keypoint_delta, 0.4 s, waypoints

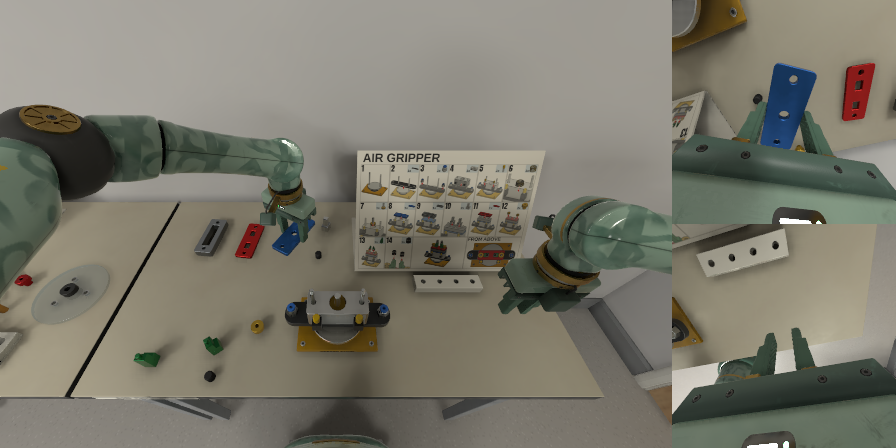R 321 451 207, 0 100 0, 100 0 1, 23. L -102 491 416, 0 100 1, -86 -1 51, 47. Base. Head 0 48. Camera 593, 0 74 67, 100 0 0

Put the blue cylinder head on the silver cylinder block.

R500500500 L549439432528501512472500483 B500500500
